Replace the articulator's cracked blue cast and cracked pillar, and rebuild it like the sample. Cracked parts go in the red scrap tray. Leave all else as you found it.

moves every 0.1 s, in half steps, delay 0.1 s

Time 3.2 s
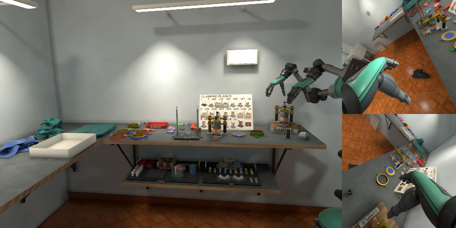C510 R689556716501600500400501492096t515488623i521606624m504606625r487607622l472604602e772562741 L681551618500600500600500507096t515512623i521394624m504394625r487393622l472396602e729525539

hold
R502492501 L502492501e497516503
R502474501e497484497 L503474499e493532517
R503458499499500502500e498468495 L503458499499500502500e496534526
R503452499e500460494 L503452499e500528530
R503462499500500500500e502460494 L502464501e503528534
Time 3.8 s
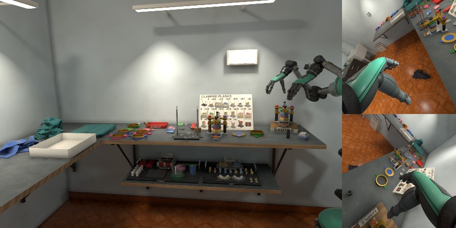C510 R689550716500600500400500492096t515488623i521606624m504606625r487607622l472604602e772558741 L682545618499600500600501507096t515512623i521394624m504394625r487393622l472396602e728530542

R498478499e500474496 L498480499501500498500e503538536
Re497492497 L496498500e501540529
L496506498e499528517
R497500501
hold
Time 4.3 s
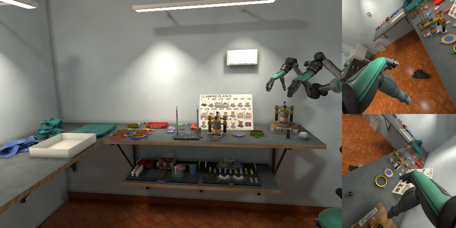C510 R689546715500600500400500492096t515488623i521606624m504606625r487607622l472604602e772553740 L681542618500600500600500507096t515512623i521394624m504394625r487393622l472396602e728538549

hold
hold
Rr500499500
Ri501500500m501500500r500482501l500495503
Ri502500500r501452490l503467506
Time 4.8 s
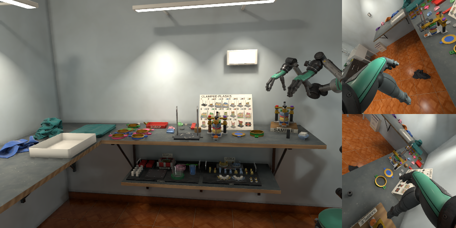C510 R689546716500600500400500492096t515488623i521606624m504606625r487606622l472604602e772553740 L682542618500600500600500507096t515512623i521394624m504394625r487393622l472396602e728538549

Rm502500500r502437461l507440489
Ri502500500r502455449l507442460
Rr502481459l502469454
Rr501497482l501494468
Rr500499496l501500491
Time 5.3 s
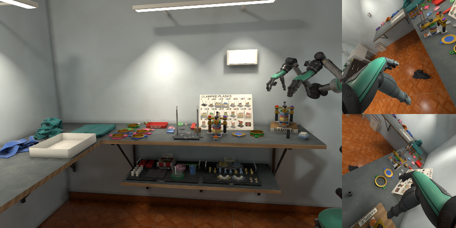C510 R689546716500600500400500492096t515488623i524605624m506606625r490540572l478538567e772553740 L682542618500600500600500507096t515512623i521394624m504394625r487393622l472396602e728538549

R501500498500498500500t500502501i500497501m500498500r500500495l501500496
R508508492500490500500t500505502i500495502 L505498487e502492484
R513520484500476500500t500522504i499487503m500489501l500500497 L510498471e506482459
R524542469501452498500t500502500i500499500m500497500l500500499 L519498443e515472426
R534562454501428498500t500497499 L528500416e530464402
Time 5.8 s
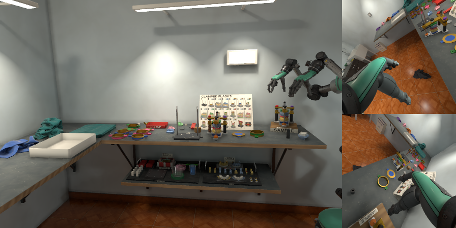C510 R690549714500600500402500481083t515499626i523595627m506600626r490540566l479539560e772556739 L683542614500600500600500507096t515512623i521394624m504394625r487393622l472396602e729536546

R542576439500410500500 L535498393e550452378
R549584434500400500500e529544482 L540498382e566456371
R550588432500396500500e527526492 L543498375e577480382
R550590432500394500500e523508501 L543498375499498497500e582502395
R549590434500394500500e513494505 L540498376e591508405
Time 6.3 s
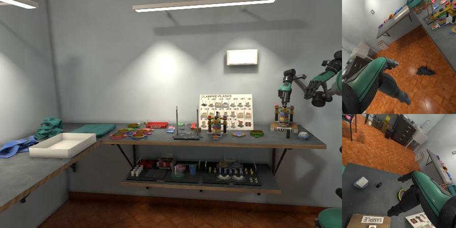C510 R702569698500600500446500416093t515491624i523598627m506602625r490540566l479539559e778568734 L693542587499600500600501507096t515512623i521394624m504394625r487393622l472396602e743528517

R549592434501394498500e499480513 L540498376
R550590432501394498500e483476510 L541498374498500499500
R550588432500394500500e468472509 L541498374
R547584437498402499500e460484499 L541498374
R542576446498412499500e454498490 L540500376
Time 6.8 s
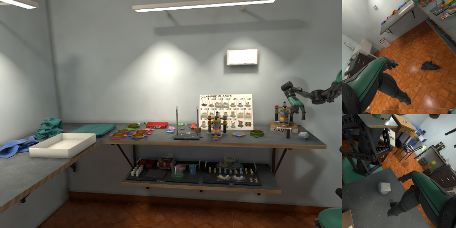C510 R715592681500600501535501406093t515491624i523598627m506602625r490540566l479539559e776564736 L703541556500600500600500508096t515512623i521394624m504394625r487393622l472396602e771529496

R530556458498434499500e460502488 L538498386
R520536472500456500500e471498492 L535498400
R512518487500478500500e484496496 L527498424
R504508495500492500500e494498498 L517498449
L509500473
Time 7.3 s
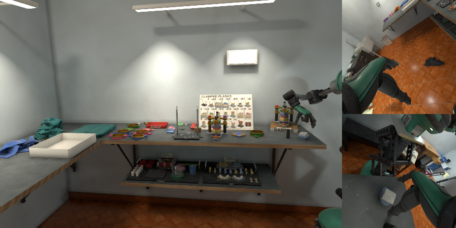C510 R721603673500600500572500430093t515491624i523598627m506602625r490540566l479539559e768564734 L712541531499600500600500508096t515512623i521394624m504394625r487393622l472396602e802526490

R499500502500500500500
hold
L499500502498500499500
hold
L500498500
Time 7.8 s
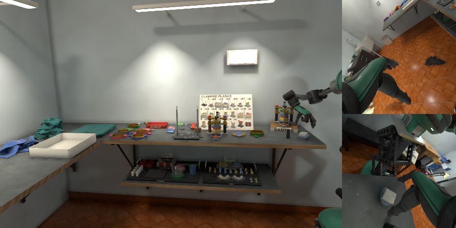C510 R721603673500600500572500431093t515491624i523598627m506602625r490540566l479539559e768564734 L713541529500600500600500508096t515512623i521394624m504394625r487393622l472396602e805525490

hold
R500506500t500506501i500502499m500495500
R499520502500498500500t500512501i500496499m500489500
R499538502t500513500i500495498m500488500
R499550502500496500500t500510499i500496498m500488500
R499550502t500509499i500494499m500488500
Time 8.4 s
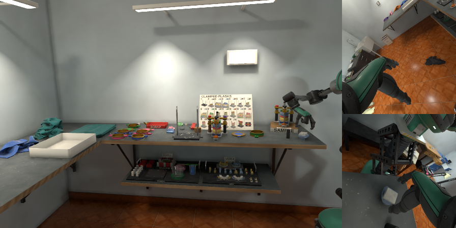C510 R721607674500600500572500431076t515502625i523593627m506592625r490540566l479539559e768565733 L713541529500600500600500508096t515512623i521394624m504394625r487393622l472396602e805525490

R497538501t500511500i500489500m500488500
R500522500t500512500i500488500m500488500
R500510500t500511500i500489500m500488500
Rt500509500i500488500m500488500
Rt500509500i500488500m500495500
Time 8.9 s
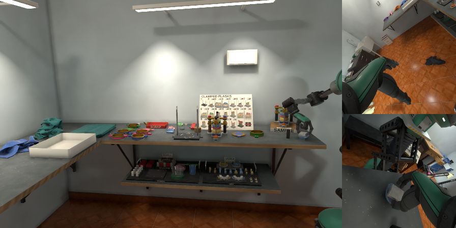C510 R721615674500600500573500432044t515518624i523580625m506574625r490540566l479539559e769567732 L712541529500600500600500508096t515512623i521394624m504394625r487393622l472396602e805525490

Rt500502500m500499500
Rt500505499i500501499m500497498r500500499l500500499
Rt501513497i500498499m500492497r500500497l501500498
Rt502520495i499495498m500489496l501500497
Rt501518495r500500497
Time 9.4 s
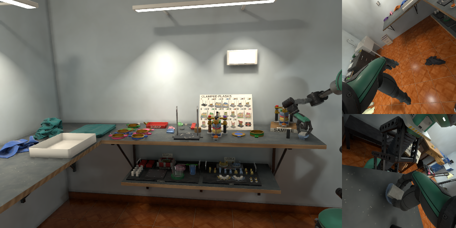C510 R721615674500600500573500432034t515521624i523572625m506570625r490540565l479539559e769567732 L712541529500600500600500508096t515512623i521394624m504394625r487393622l472396602e805525490

Rt501520495i499490498m500486496r500500497l501500497
Rr500500497
R500498500t500519495r500500497l500500498
R500492500t500520495r500500497l500500498
R500482500
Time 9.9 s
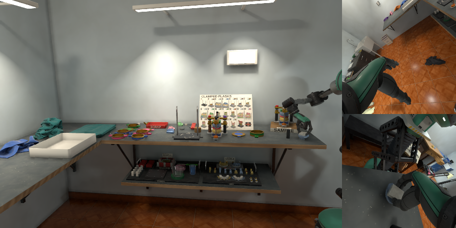C510 R721615674500600500573500432032t516522624i523570625m507569626r490540561l479539555e769567732 L713541529500600500600500508096t515512623i521394624m504394625r487393622l472396602e805525490

R499472502500502500500i499492499r500501497l500501498
R498466504500506500500
R491456507500520500500
R481448514500538500500
R469440524500562500500r499501499l500501499
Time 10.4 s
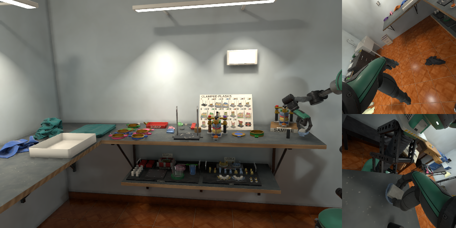C510 R720608674500600500569500428033t516522624i523570625m507569626r490540557l479540552e769565733 L712541529500600500600500508096t515512623i521394624m504394625r487393622l472396602e805525490

R459440531500582500500
R452450537500594500500
R452466539498598499500r500502499l500501499
R450480538498600499500e555472518
R448492537500602500500e553514502
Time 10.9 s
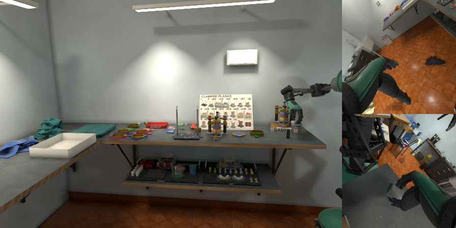C510 R710596682501600500506500400033t516522624i523570625m507569626r490542556l478541551e779551742 L712541529500600500600500508096t515512623i521394624m504394625r487393622l472396602e805525490

R447500541502604501500
R446502543502604501500
R446510543501606503500
R448520541501606503500
R449536540501604503500
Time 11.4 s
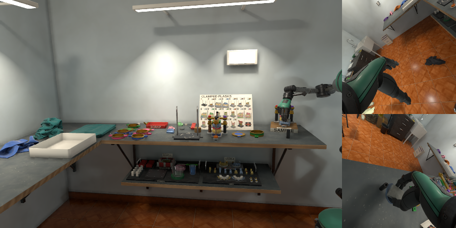C510 R696595692501600500426501433033t516522624i523570625m507569626r490543556l478542550e789554742 L713541529500600500600500508096t515512623i521394624m504394625r487393622l472396602e805525490

R447552539500602500500e477516493
R453562535500590500500e469534485
R462566530502574501500e470556473
R475562518502548501500e481556473
R485548509502528501500
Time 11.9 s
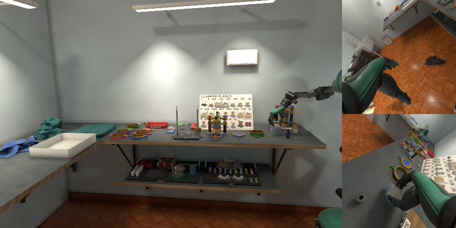C510 R684608701501600499400501507032t516522624i523570625m507569626r490543556l478542550e784560739 L712541529500600500600500508096t515512623i521394624m504394625r487393622l472396602e805525490

R496532505502512501500
R500516500
hold
R500502500
hold
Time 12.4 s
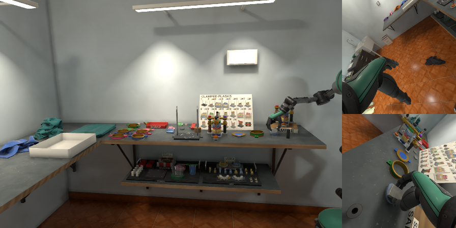C510 R682615702500600500402500519033t516522624i523570625m507569626r490543556l478542550e783566736 L713541529500600500600500508096t515512623i521394624m504394625r487393622l472396602e805525490

hold
R500500500t500518496i500494498m499489496
Rt500507499i500497500m500495499
Rt500499500i500501500m500501500
Rt500499500
Rt500499500i500502500m500502500
R500498500t500498500i500503500m500502500
R500490500t500496500i500505500m500505500
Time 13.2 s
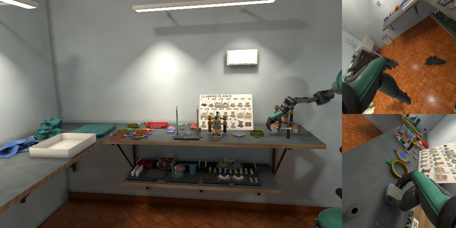C510 R682615702500600500402500519037t515520624i524572626m507571626r490543556l478542550e783566736 L713541529500600500600500508096t515512623i521394624m504394625r487393622l472396602e805525490

R502476501t500491500i500509500m500511500r500499502l500499501
R507452503500494500500t500487500i500513500m500515499r500498506l501498505
R515430506500488500500i500512500m500512499r500498505l501497505
R527404513502476501500r500497505l501499506
R538390518500466500500r500498503e542460519
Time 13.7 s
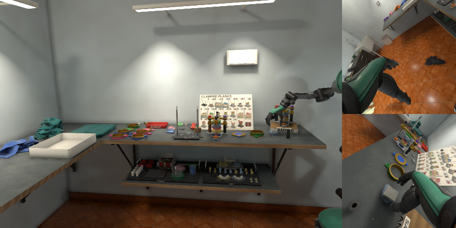C510 R684605703500600500401500514065t515507624i524587626m507587625r490541561l479539555e784561739 L712541529500600500600500508096t515512623i521394624m504394625r487393622l472396602e805525490

R551380523500454500500r500499503l500500503e549494503
R560378529501446498500e544516494
R568380534501440498500l500500502
R570384535501436498500r500501501
R570392535501438498500r500501501
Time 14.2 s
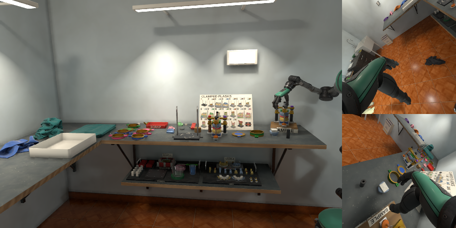C510 R698575710500600500404500471068t515505624i524589626m507588625r490539564l478539559e794559740 L713541529500600500600500508096t515512623i521394624m504394625r487393622l472396602e805525490

R562404532501442498500r500501501
R548426526499456497500r500500501
R532450517499470497500r500500501
R516476509
R506492502500494500500
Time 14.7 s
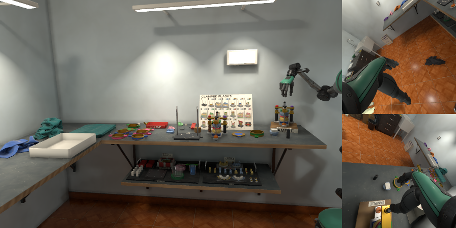C510 R710555716500600500422500437068t515505624i524589626m507588625r490540566l478539560e792558741 L713541529500600500600500508096t515512623i521394624m504394625r487393622l472396602e805525490

hold
hold
hold
B502502500
B504505499
B508509498
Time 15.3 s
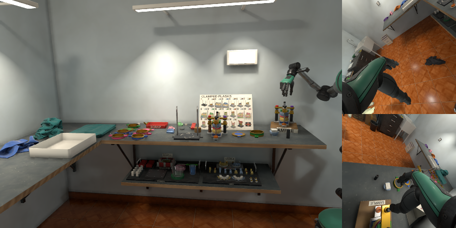C510 R710555716500600500423500436068t515505624i524589626m507588625r490540566l478539560e792558740 L713541529500600500600500508096t515512623i521394624m504394625r487393622l472396602e805525490

B511513497
B515516496
B518520495
B521523494
B524527494
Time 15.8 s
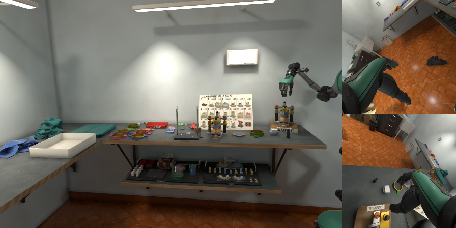C510 R706555710500600500422500437068t515505624i524589626m507588625r490540566l478539560e788558733 L706541523500600500600500507096t515512623i521394624m504394625r487393622l472396602e798525482

B527530493
B531534493
B533537492
B536540491
B538542490
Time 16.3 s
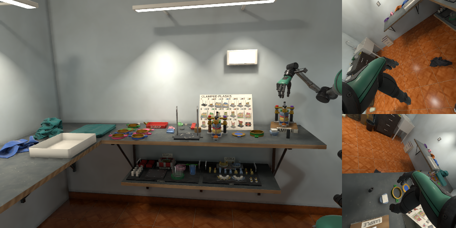C510 R695555696500600500421500439068t515505624i524589626m507588625r490540566l478539560e777558717 L691541508500600499600500504096t515512623i521394624m504394625r487393622l472396602e781525466

B541544489
B542547489
B544549488
B546551488
B548553488
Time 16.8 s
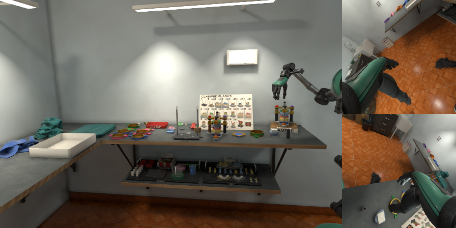C510 R679555676500600500418500442068t515505624i524589626m507588625r490540566l478539560e762558694 L667541489500600499600500500096t515512623i521394624m504394625r487393622l472396602e757525443

B550555488
B551555487
B552556487
R499500502 B552557487
B552558487
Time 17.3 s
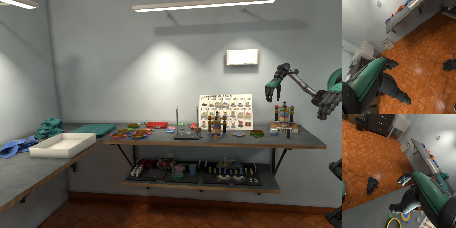C510 R658555652500600500416500446068t515505624i524589626m507588625r490540566l478539560e742558667 L638541465500600500600500496096t515512623i521394624m504394625r487393622l472396602e725525416

B552558486
B553558486
B553558486
B553557487
B552557487
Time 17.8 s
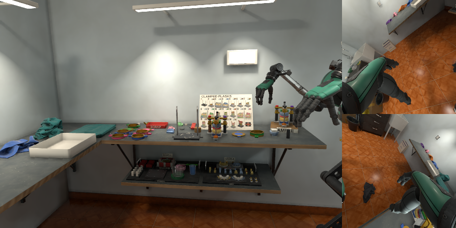C510 R635555628500600500413500450068t515505624i524589626m507588625r490540566l478539560e720558638 L607541442500600500600500491096t515512623i521394624m504394625r487393622l472396602e691525389

B551556487
B549555487
B548553488
B547551488
B545549488
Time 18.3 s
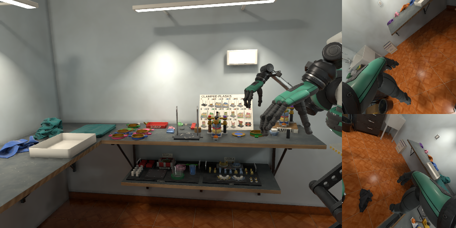C510 R612555606500600500411500454068t515505624i524589626m507588625r490540566l478539560e697558612 L575541422500600500599500487096t515512623i521394624m504394625r487393622l472396602e657525364

B543548489
B541546490
B539543490
B536540490
B534537491
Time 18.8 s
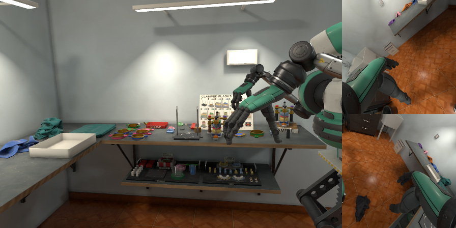C510 R592555588500600500409500458068t515505624i524589626m507588625r490540566l478539560e677558591 L547541405500600500599500483096t515512623i521394624m504394625r487393622l472396602e627525345

B531534492
B528531493
B525528494
B522525495
B519521495
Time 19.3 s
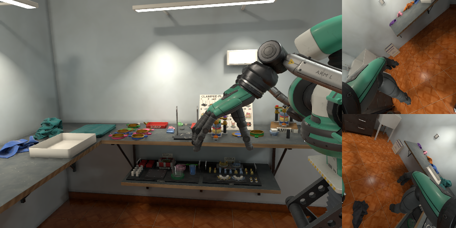C510 R577555576500600500408500460068t515505624i524589626m507588625r490540566l478539560e662558577 L528541395500600500598500480096t515512623i521394624m504394625r487393622l472396602e606525332

B515517496
B512513497
B509510498
B506506498
hold
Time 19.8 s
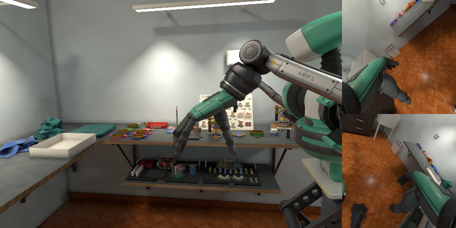C510 R569555570500600500408500461068t515505624i524589626m507588625r490540566l478539560e655558570 L518541390500600500598500479096t515512623i521394624m504394625r487393622l472396602e595525326

B502501499
B505501497
B509502495
B512502493
B516503491
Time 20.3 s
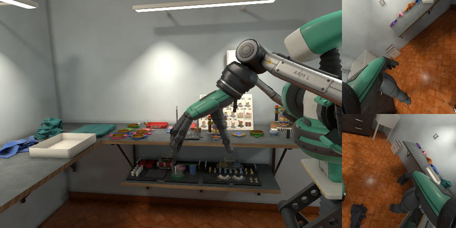C510 R569555571499600500407500462068t515505624i524589626m507588625r490540566l478539560e653558569 L516541391499600500598500478096t515512623i521394624m504394625r487393622l472396602e592525326

B520504489
B523504487
B526504485
B529505483
B532506482
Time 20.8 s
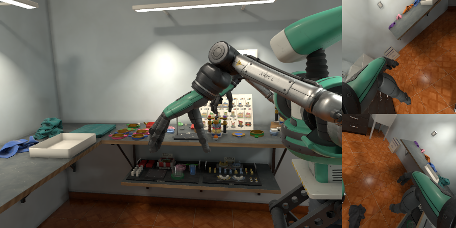C510 R563555573500600500406500466068t515505624i524589626m507588625r490540566l478539560e648558569 L503541396500600500597500474096t515512623i521394624m504394625r487393622l472396602e576525328

B535506481
B538506479
B541506477
B543507476
B544507475
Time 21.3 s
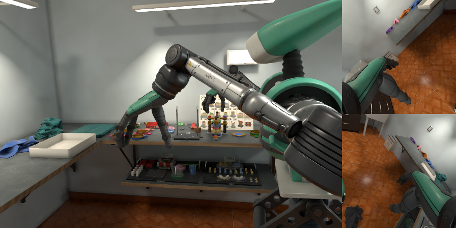C510 R554555579500600500404500473068t515505624i524589626m507588625r490540566l478539560e638558569 L481541406500600500595500467096t515512623i521394624m504394625r487393622l472396602e550525334

B546508474
B548508473
B549508473
B550508472
B551508471
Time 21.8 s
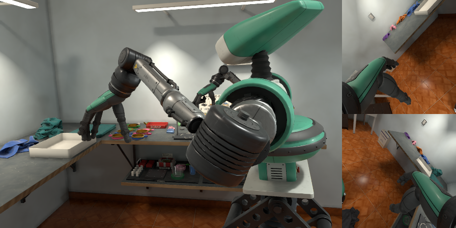C510 R542555588500600500402500482068t515505624i524589626m507588625r490540566l478539560e625558569 L454541422500600500591500459096t515512623i521394624m504394625r487393622l472396602e516525343

B552508470
B552508471
B552508471
B552508471
B551508471
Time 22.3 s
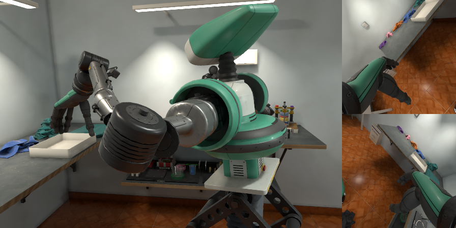C510 R530555599500600500400500492068t515505624i524589626m507588625r490540566l478539560e611558572 L425541443500600500586500450096t515512623i521394624m504394625r487393622l472396602e479525358

B551508472
B550508472
B549508472
B546508473
B545507475
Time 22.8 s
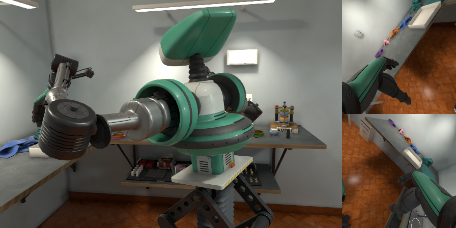C510 R520555610500600500400500502068t515505624i524589626m507588625r490540566l478539560e598558575 L400541466500600500581500441096t515512623i521394624m504394625r487393622l472396602e445525376

B543507476
B541507477
B538506478
B536506480
B534506481
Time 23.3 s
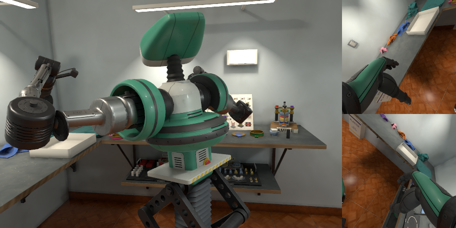C510 R512555621500600500401500510068t515505624i524589626m507588625r490540566l478539560e587558579 L380541487500600500576500435096t515512623i521394624m504394625r487393622l472396602e418525394

B531505483
B527504484
B524504487
B521504488
B517503490
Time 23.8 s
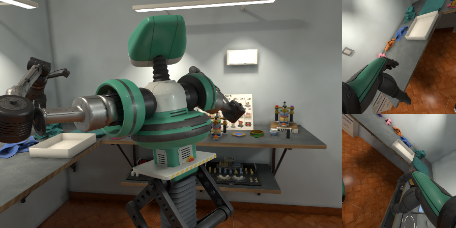C510 R507555629500600500401500516068t515505624i524589626m507588625r490540566l478539560e580558583 L368541503500600500572500430096t515512623i521394624m504394625r487393622l472396602e400525408

B513502492
B510502495
B507501497
hold
B503500498
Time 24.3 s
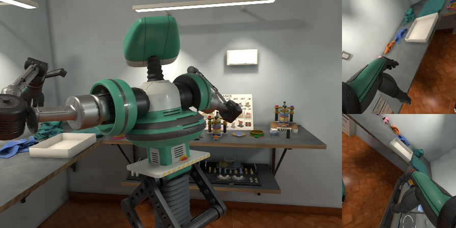C510 R505555632500600500402500519068t515505624i524589626m507588625r490540566l478539560e576558584 L363541510500600500570500428096t515512623i521394624m504394625r487393622l472396602e392525414

B505499496
B510496492
B514494489
B519493486
B523491483
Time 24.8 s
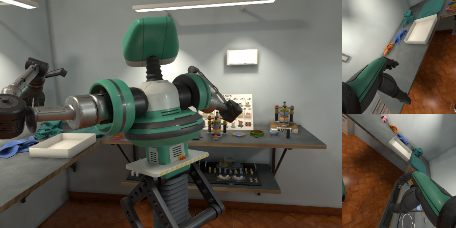C510 R507555635500600501402500521068t515505624i524589626m507588625r490540566l478539560e577558586 L362541515500600500568500427096t515512623i521394624m504394625r487393622l472396602e389525419

B527489480
B531488478
B534487475
B537486473
B540484470
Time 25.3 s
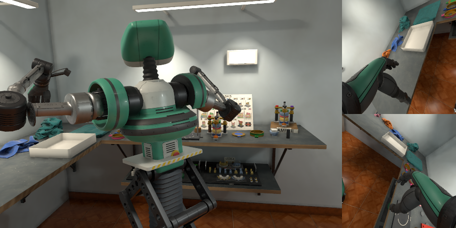C510 R511555647500600500404500527068t515505624i524589626m507588625r490540566l478539560e577558594 L358541539500600500563500422096t515512623i521394624m504394625r487393622l472396602e378525441

B542483469
B545482467
B546481465
B548480464
B549480463
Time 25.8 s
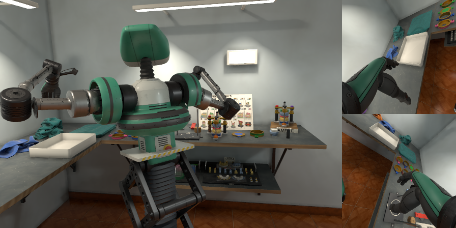C510 R519555666500600500408500538068t515505624i524589626m507588625r490540566l478539560e579558605 L355541575500600500554500416096t515512623i521394624m504394625r487393622l472396602e364525476

B550480463
B550480463
B550480463
B550480463
B549480463
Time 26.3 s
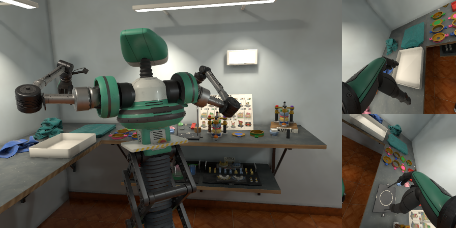C510 R532555687500600500413500550068t515505624i524589626m507588625r490540566l478539560e583558618 L357541618500600500543500409096t515512623i521394624m504394625r487393622l472396602e353525518

B547481465
B546482466
B544482468
B541483469
B538484471
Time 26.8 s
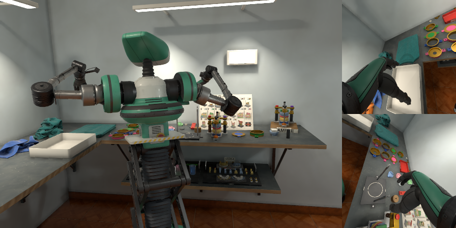C510 R546555704500600500420500560068t515505624i524589626m507588625r490540566l478539560e589558630 L364541658500600500531500405096t515512623i521394624m504394625r487393622l472396602e348525559

B536486473
B533487476
B529489479
B525490482
B521492484
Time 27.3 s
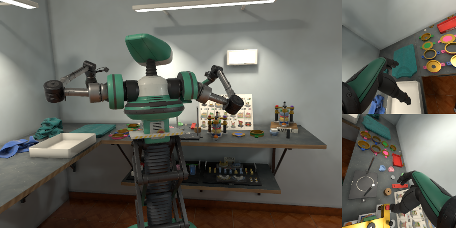C510 R558555716500600500426500567068t515505624i524589626m507588625r490540566l478539560e594558638 L373541687500600500522500402096t515512623i521394624m504394625r487393622l472396602e347525589

B517494487
B512496491
B508497494
hold
hold
